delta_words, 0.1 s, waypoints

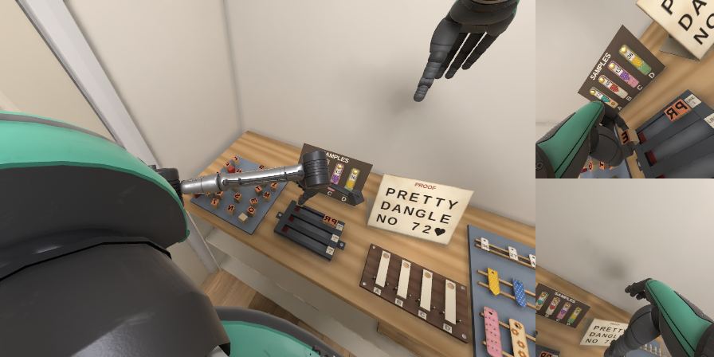R 281 165 376, 0 100 0, 60 0 80, 96, tips 15 -12 123, 21 106 124, 4 106 125, -13 107 122, -28 104 102. L 94 506 376, -28 96 -1, -45 -14 -88, 10, tips 15 -30 124, 16 -64 125, 7 -45 63, -10 -43 56, -22 -42 51. Base. Head 37 46. Camera 1390, -2 74 67, 100 3 0

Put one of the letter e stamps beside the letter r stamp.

R left 1 up 1 tipaway 0 L right 53 down 20 near 28 tipnear 1 cw 3 close 10t501487496i502512496m500501501r500500500l501501500 B500500500 E499499
